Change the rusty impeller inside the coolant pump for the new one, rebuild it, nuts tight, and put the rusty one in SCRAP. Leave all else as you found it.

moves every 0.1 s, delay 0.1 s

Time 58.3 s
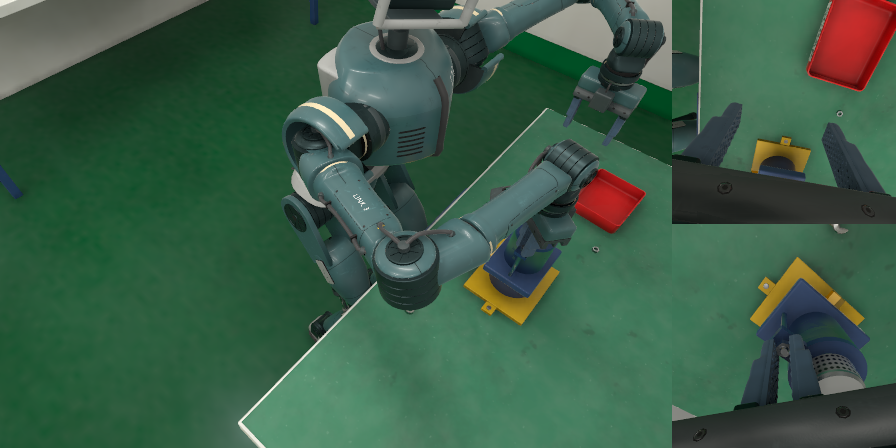C552 R588682380500600500482500598012e525635339 L634671446500600500574500433076e641625520

hold
R500500500500500500500
hold
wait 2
R500500499500512500510
R499501499500524500509
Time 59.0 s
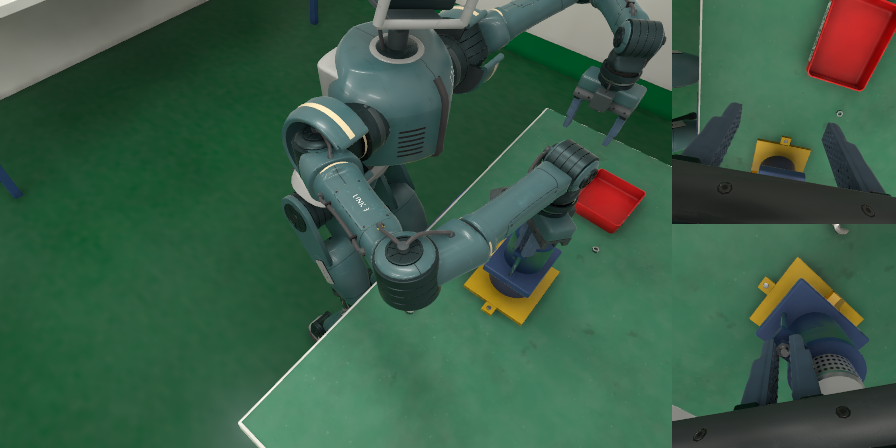C552 R588682380500600500482500598012e525635339 L634671446500600500574500433076e641625520

R500501499500540500500
R500500500500552500500
R500500500500559500500e499490502
R500500501500560500500
R500500500500559500500
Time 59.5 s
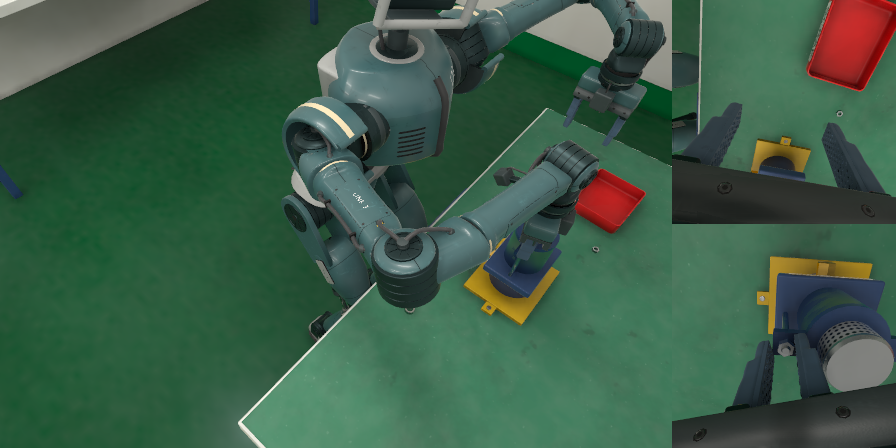C552 R588682379500600500560500580021e524632339 L634671446500600500574500433076e641625520

R500500500500560500500
R500500500500560499500e498490502
R500499501500560499500
R500500500500560499500
R500500500501560500500
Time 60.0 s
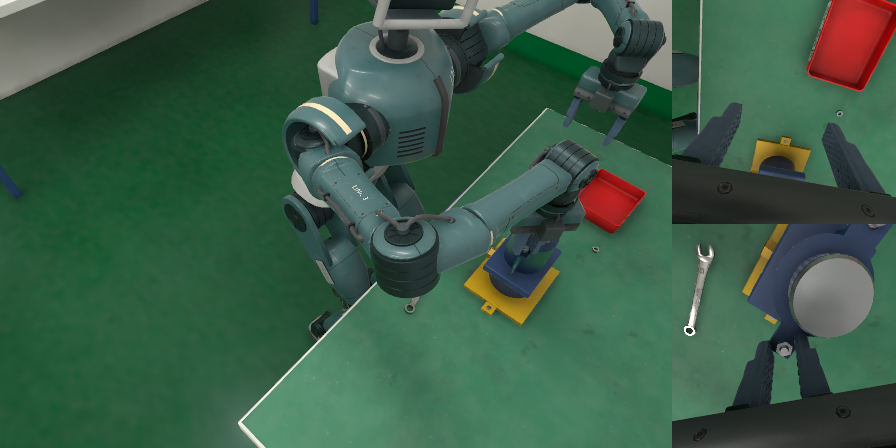C552 R588682379500600500599500486021e523628340 L634671446500600500574500433076e641625520

R500500500501560500500e498489503
R500499500500560500500
R500500500500560500500
R500500500500560499500
R500500500500560499500e497487504
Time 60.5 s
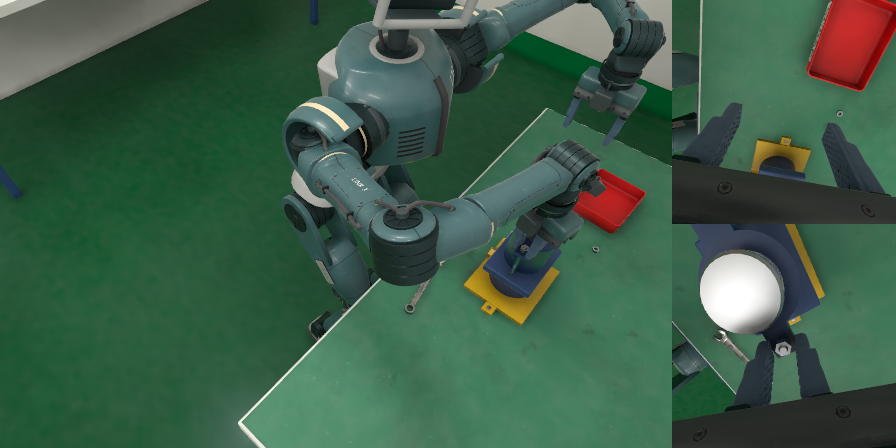C552 R588682379500600500535500406021e523623341 L634671446500600500574500433076e641625520

R500500500500559500500
R500500500500560500500
R500500500500557500500
R500500500500545500500
R500500500500530500479e499492504
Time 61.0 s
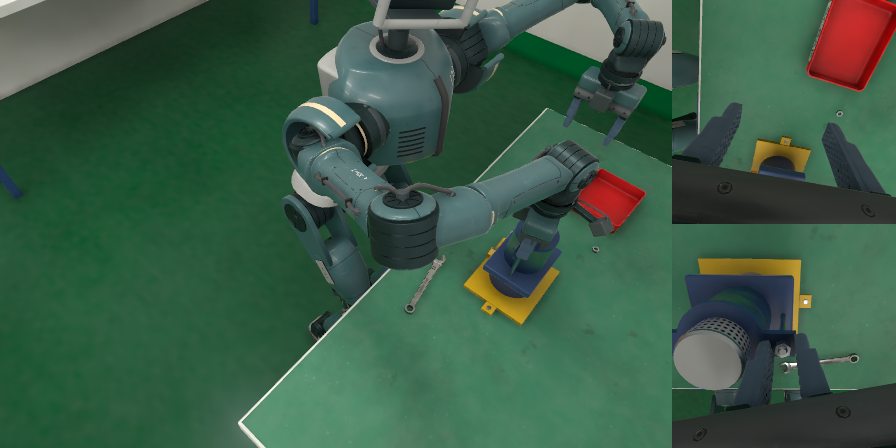C552 R588682379500600500438500422021e522617344 L634671446500600500574500433076e641625520

R500500500500515500500
R500500500500505500500
hold
hold
hold
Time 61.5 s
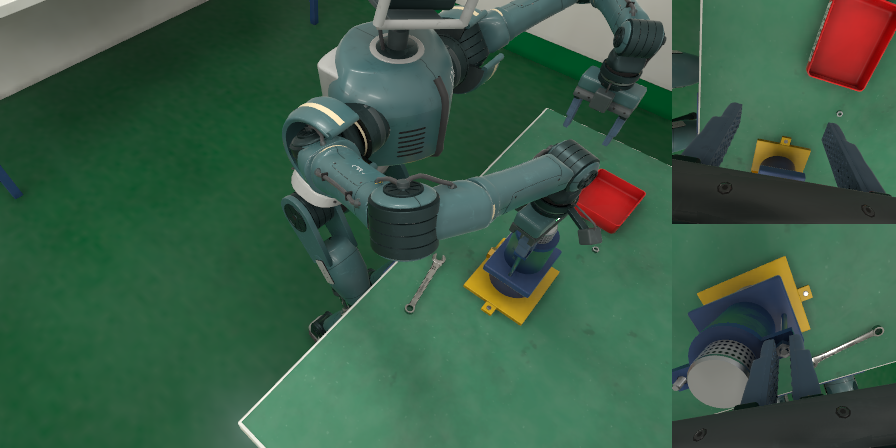C552 R588682379500600500424500436012e522616345 L634671446500600500574500433076e641625520

R499500500500476500500
R499500500500453500500
R499500500500443500500
R499500499500442500500e501510496
R499500499499442501500
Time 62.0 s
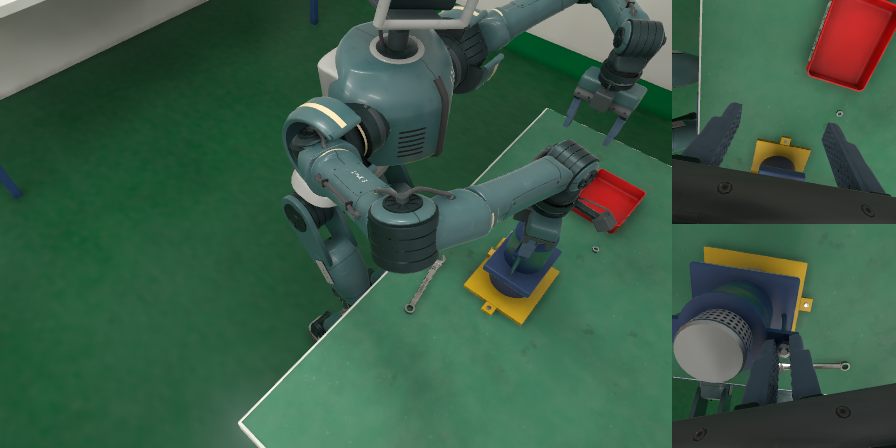C552 R588682379500600500486500401012e522620342 L634671446500600500574500433076e641625520

R499500499499442501500
R499500499500442500500
R499500499500442500500
R499500499499442500500e501508497
R499500499499442501500
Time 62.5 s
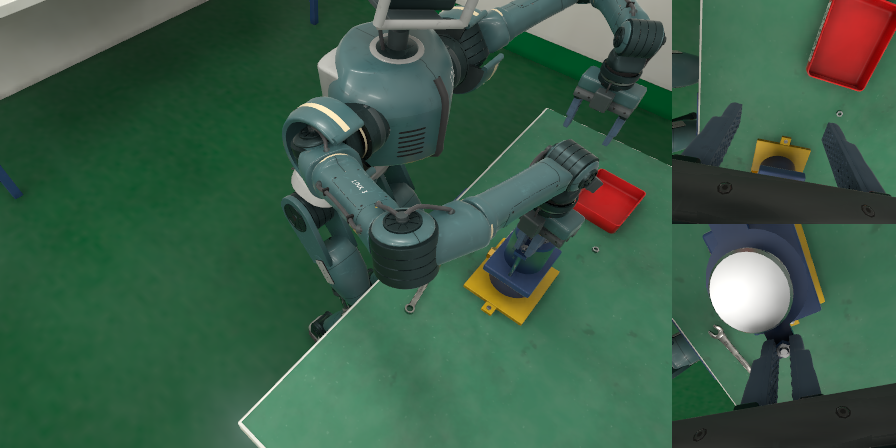C552 R588682380500600500577500437012e523626340 L634671446500600500574500433076e641625520

R499500498499442501500 L500500500
R499500498499442501500
R499500498500442500500
R499500498500441500500e501507499
R500500498499441500500
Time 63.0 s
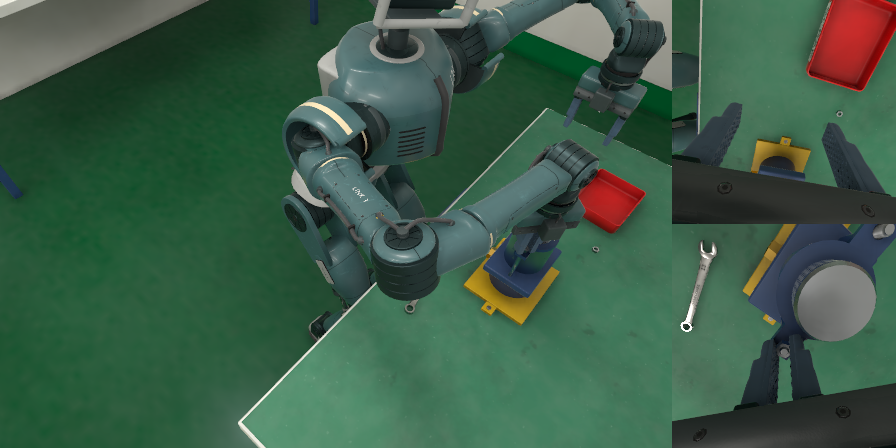C552 R588682380500600501594499534012e524630339 L634671446500600500574500433076e641625520

R500500498499442500500
R500500498499442500500
R500500498499442501500
R500500499499442501500e503505500
R500500499499446500500
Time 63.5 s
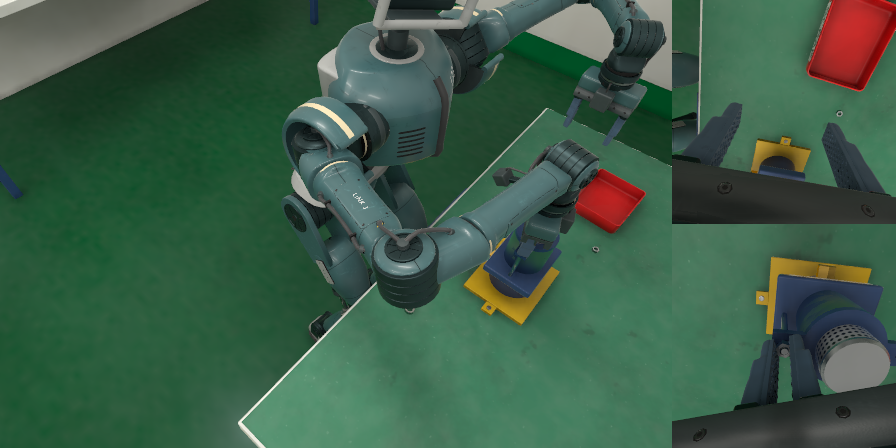C552 R588682380500600500519500598012e525635339 L634670446500600500574500433076e641625520

R500498499500465500500
R500497499500486500500
hold
hold
hold
R500490493500507500500 L491500485
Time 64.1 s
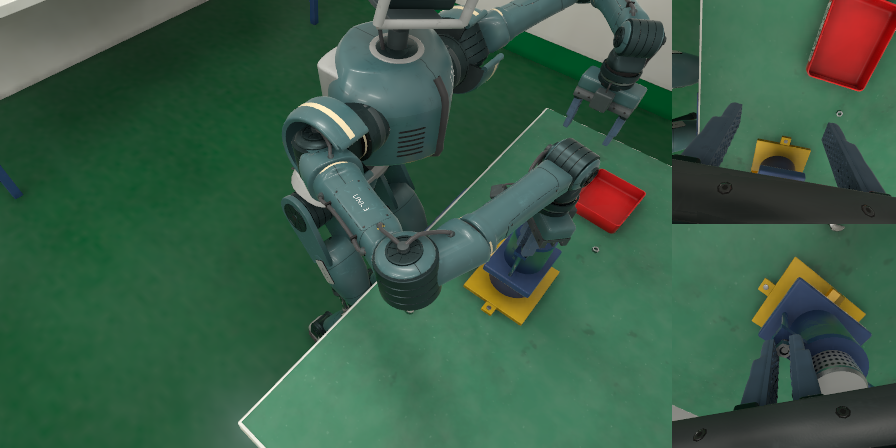C552 R588681379500600500487500599012e525635339 L634671446500600500574500433076e641625520

R500482484500515500500 L481500470
R500487468499526500500 L473499457
R500502462500534500500 L469499451e501477446
R501515461500539500500e484504493 L467500448e497477441
R501523465500540499500 L467500447e493481440
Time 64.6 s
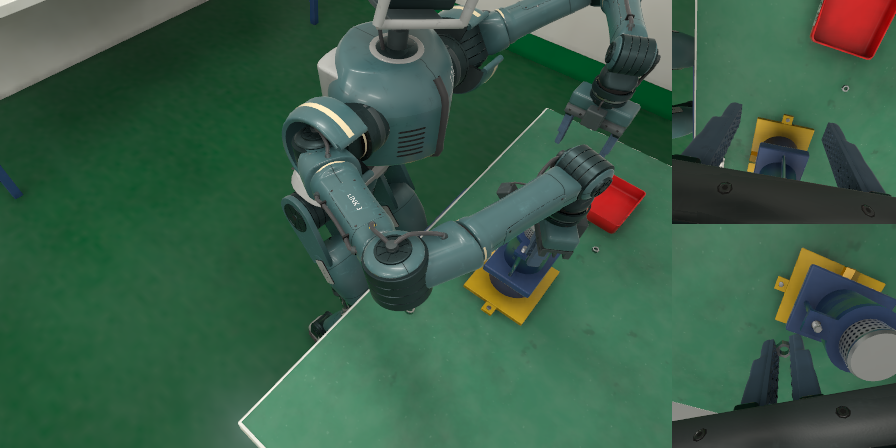C552 R588678367500600500527500596012e519634337 L623670428500600500574500433076e642615497

R500528469500541499500 L466500447e490486440
R500530471500541500500 L467501448e486490441
R500530472500542500500 L467500448e482492442
R500530473499542500500 L468501449e480496445
R500530473499542500500 L473501457e481499455
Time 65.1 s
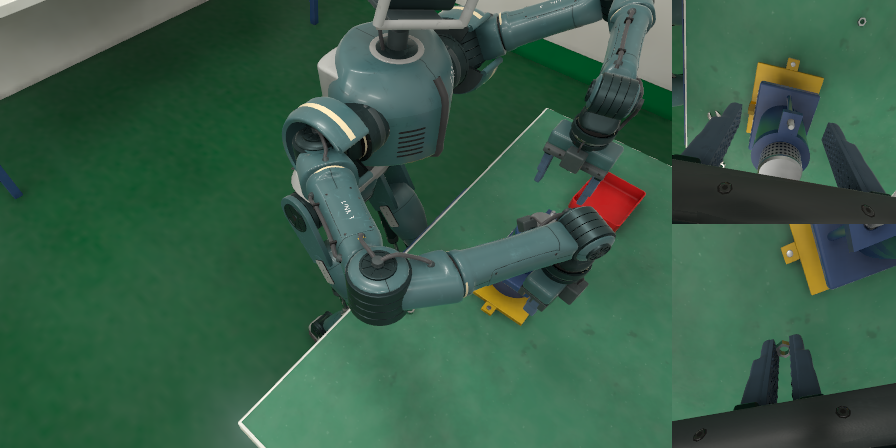C552 R588692351500600500585500552012e514640334 L605670401500600500574500433076e634610466

R501531473500542500500 L479501467e483500466
R501531473500541499500 L489500482
R500533474500541499500
R500536478499540500500
R500539483499537500500 L501500500
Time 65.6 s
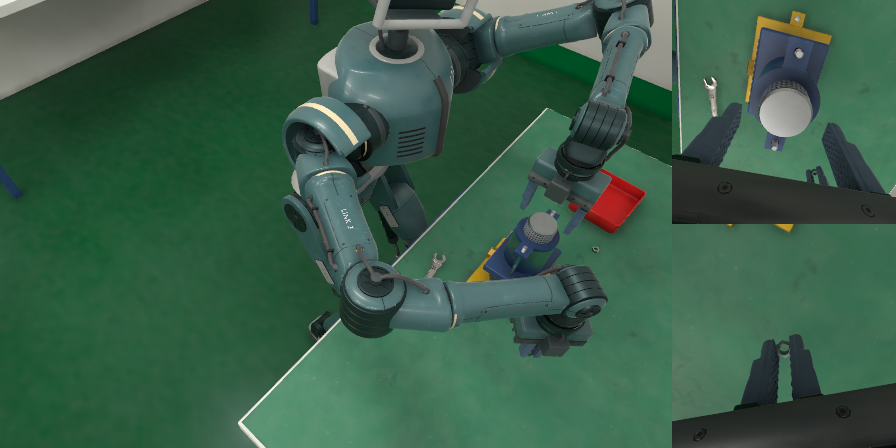C552 R589709337500600500598500481012e513648333 L598671389500600500574500433076e629610457

R500537489499528500500
R500532494500519499500
R500525499500510499500
R500518500
R501509500
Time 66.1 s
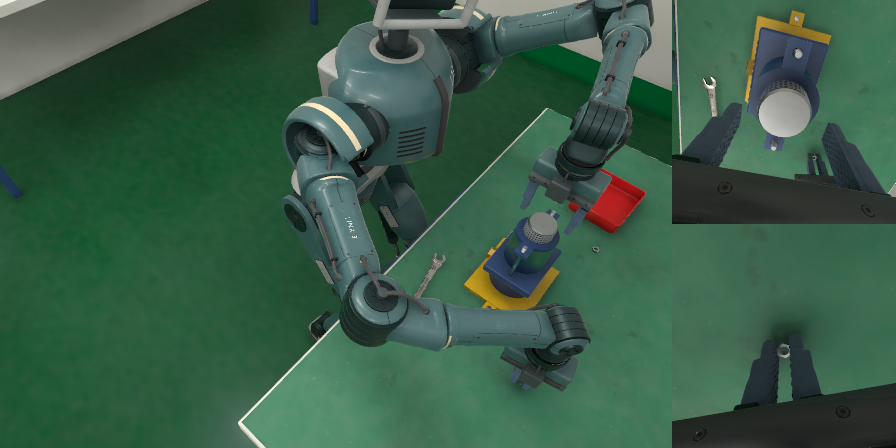C552 R588726333500600500584500445012e514655334 L598671389500600500574500433076e629610457

hold
L500500500
hold
R500500500500500500500
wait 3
R500500500500500500514 L500512499
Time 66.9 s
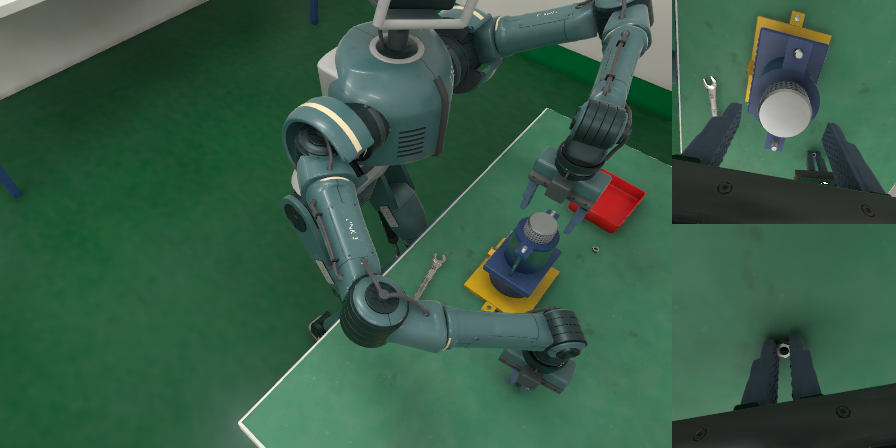C552 R589726333500600500584500445012e514655334 L598671389500600500574500433076e629610457

R500498500 L500524499
R500487501500499500500 L500527499
R497473504500499500507 L500519500
R484465513 L500510500
R470467523 L500503500500500500460
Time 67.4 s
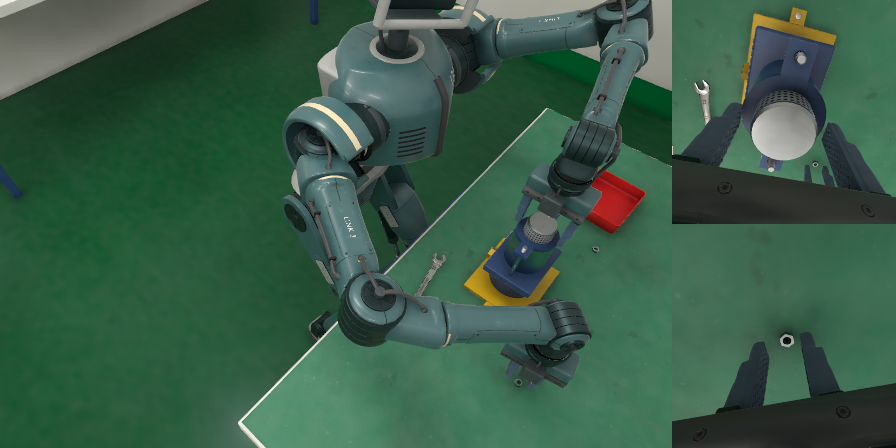C552 R586717336500600500584500446030e511651333 L598680389500600500574500433076e631615455

R459479532 L500500500500500500460
R453491537 L500499500500500500460
R449498539 L500500500500500500460
R449498540e461498500 L500500500500500500460
R453499543e470497502 L500500500500500500490
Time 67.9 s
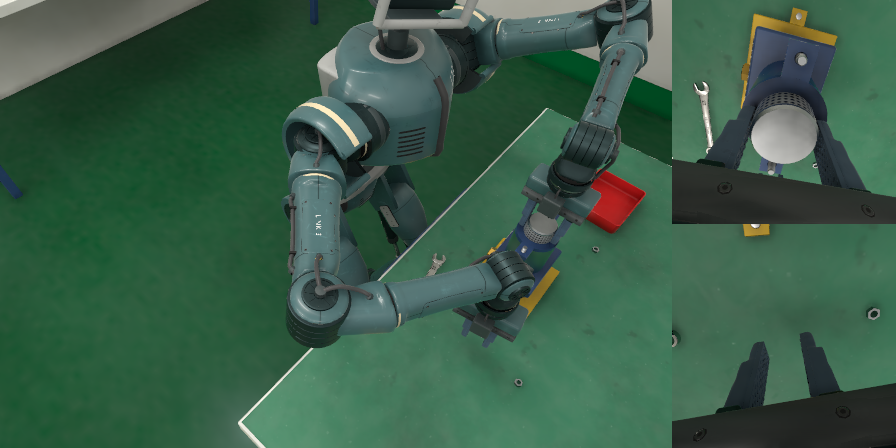C552 R563711354501600499584499446030e491648331 L598680389500600500574500433054e631615455

R461499548e480498501 L500500500500500500490
R477499555e507498500 L500500500500500500490
R494499560
R507500563
R512503561
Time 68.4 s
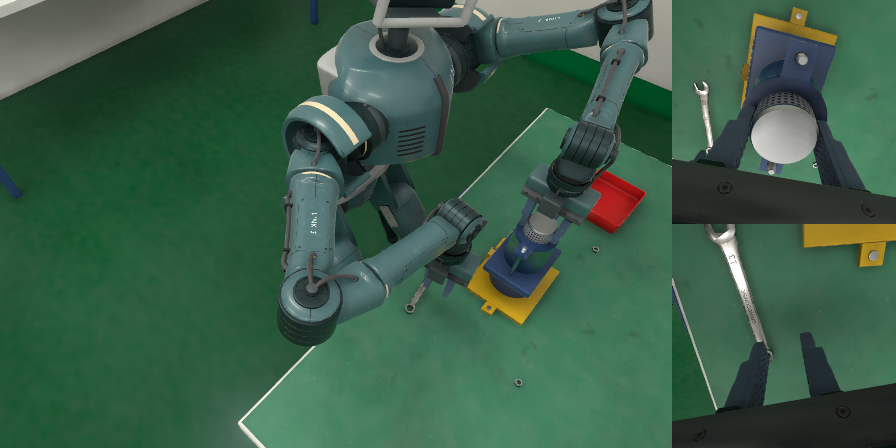C552 R553711382500600500584500446030e498647331 L598680389500600500574500433054e631614455

R511511546500499500500
R508517529
R504514514501500500500
hold
hold
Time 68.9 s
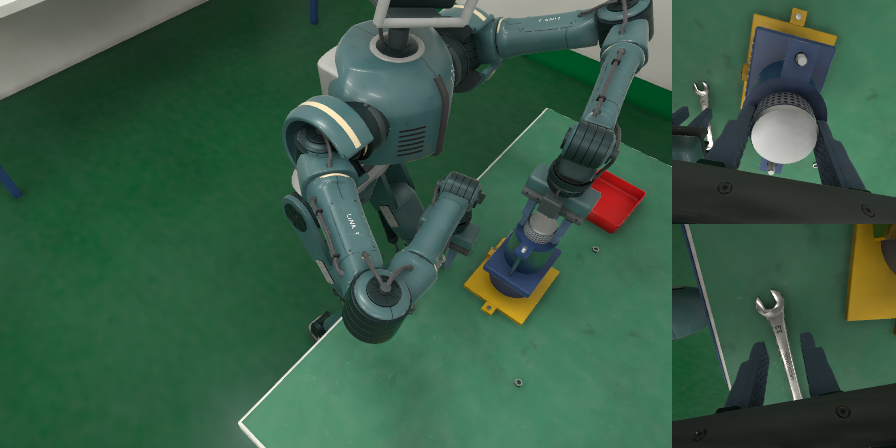C552 R557716396500600500584500446030e515651334 L598680389500600500574500433054e631614455

hold
R494514494 L500488500
R488526489 L501477502
R489529490 L504472510e499487515
R495521496e495508499 L509476524e505488526
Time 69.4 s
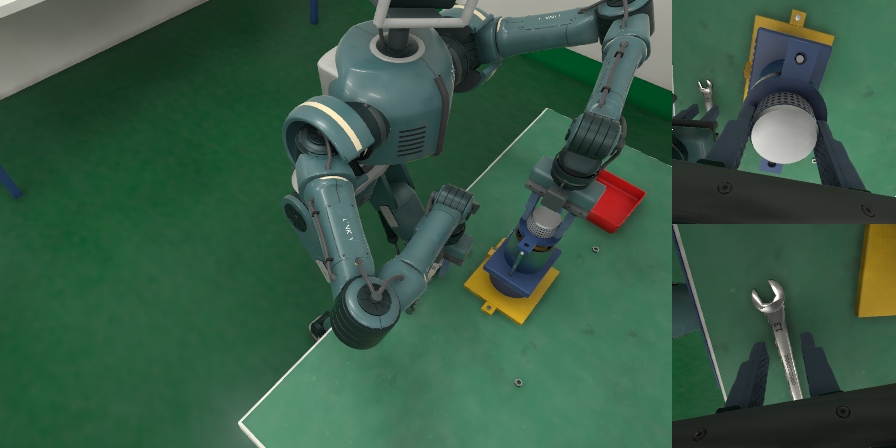C552 R553724393500600500584500446030e510656333 L598674390500600500574500433054e631612458

R500511500 L516484541e514492541
R501503500499499500470 L521493552e520498552
L522499557e519503558
R502502499500500499500 L523501558e516508560
L522510555e513513558
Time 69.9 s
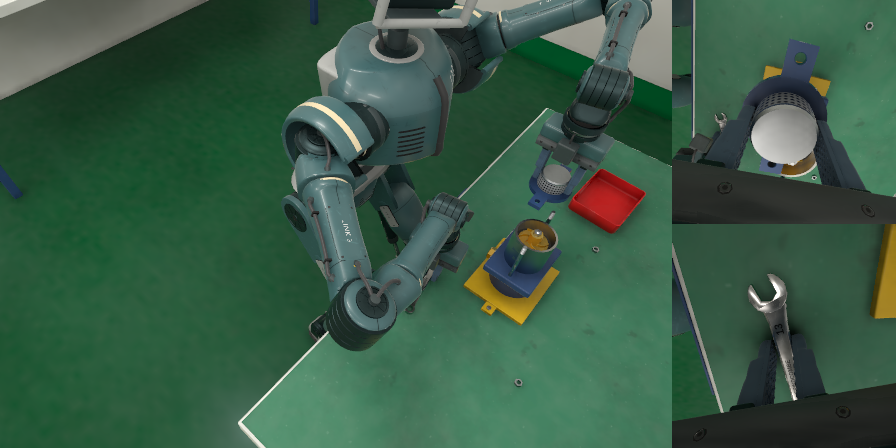C552 R553726393500600500585500447014e510656333 L608670416500600499574500433054e639611484

L520521551e511519554
L515537541e510525541
L512549531e509528528
L509556523e508528519
L507557520e507527514
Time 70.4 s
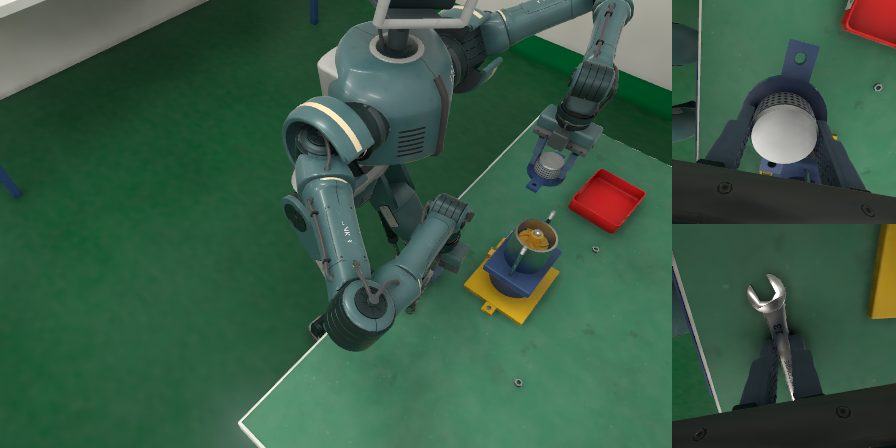C552 R553726393500600501585500447013e509656333 L616690435500600500574500433054e645624504

L505558517e507526510
L504555513e506525503
L503546508e505520499
L501536504e504514495
L500525501
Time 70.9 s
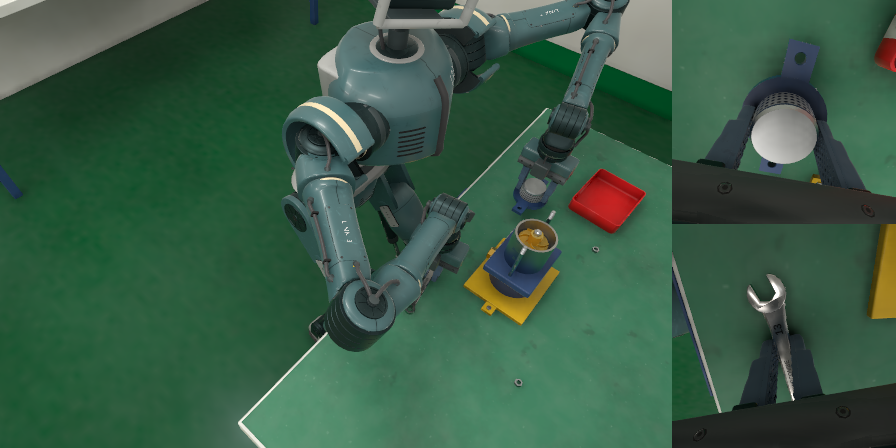C552 R553726393500600500585500447013e509656333 L618717441500600500574500433054e648635505

L500517500
L500508499
hold
hold
L500499500
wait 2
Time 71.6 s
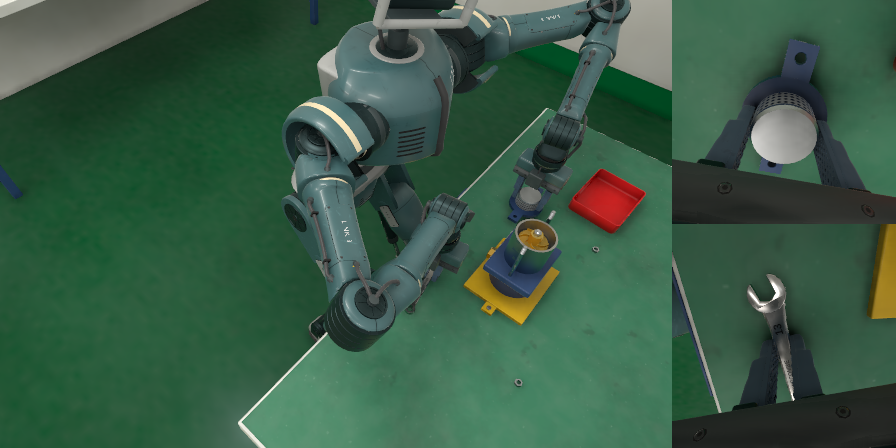C552 R553726393500600500585500447013e509656333 L618721441500600500574500433054e648637504

hold
R500486500499498500500 L501500500500500500522
R500468500500495500500 L501498500
R501450500500490500500 L500488500
R500441500500486500500 L500477500500502500500
R500437501500483500500 L502471500500511500500
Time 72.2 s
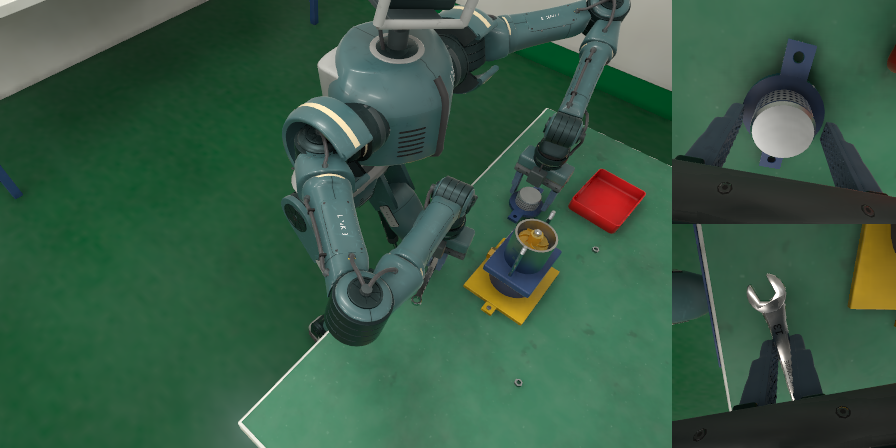C552 R553708393501600500591499458013e508646332 L618716441500600500574500433076e648636505

R500437501500482501500e495462503 L505470501500522500460
R503438499500481501500 L508469502500533500460
R508441497500481500500 L511467503500541500460
R524453491500480500500 L512467503500546500460e494491515
R540467485500480501500 L512469503500548500467e494491512
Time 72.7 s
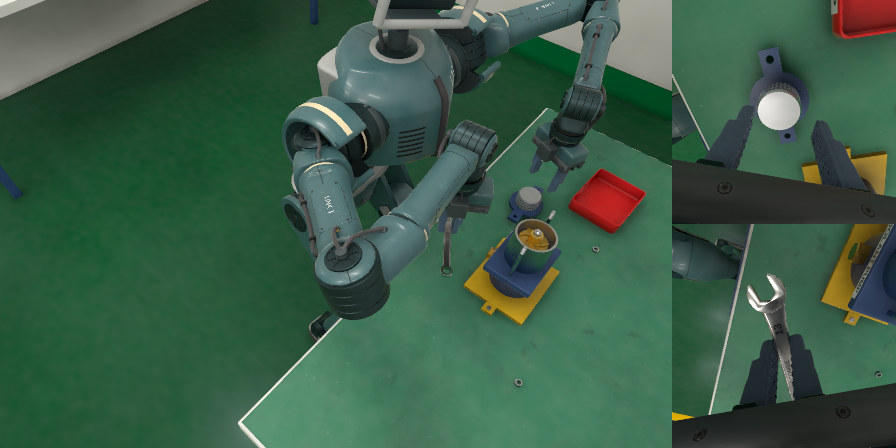C552 R558678391501600500600499491013e507631334 L623700442500600500523500403046e645631513

R552482481500481501500 L513470503500548500500
R558491479499482500500 L513470504500548500500
R559497478499483499500 L512470504500548500500
R557499478499484499500e532502512 L512470503500548499500e497496507
R547507482500487499500e526503510 L513468503500547499500e496494506
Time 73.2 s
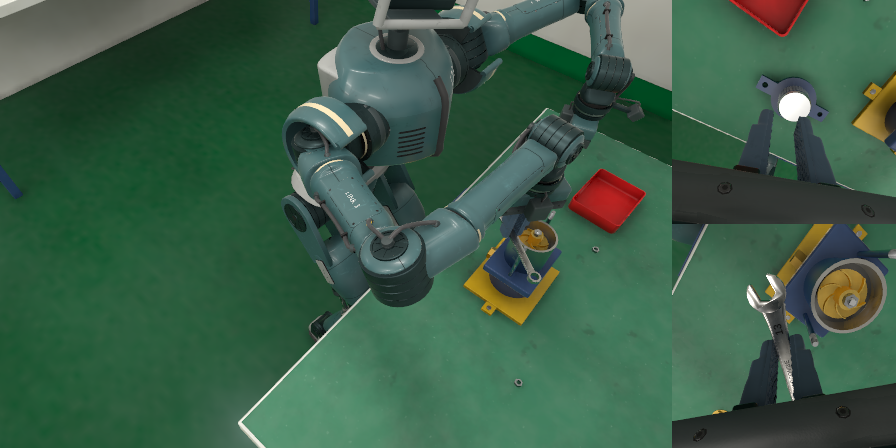C552 R586673381500600500597500523013e524631339 L629684444500600500442500419022e643629518

R533513487500491500500 L513468503500545500500e497494505
R517512493 L512471503500538500500e498496503
R507506497499499499500 L510476503500529500500e498496502
R501502499 L505486502500516500500
L502495500500506500500
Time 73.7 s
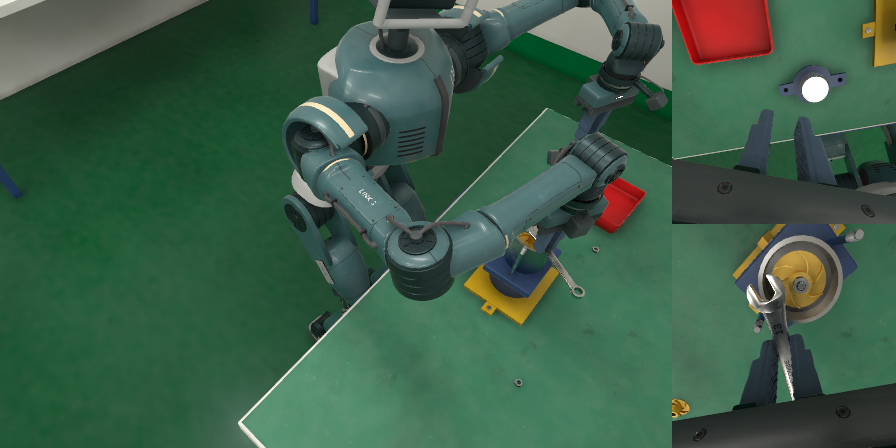C552 R595677377500600500595500531013e529633341 L634671446500600500407500465022e642627519

hold
hold
R513500500500493500500 L500500500500500500500
R527501499500486500500
R534506498500483501500
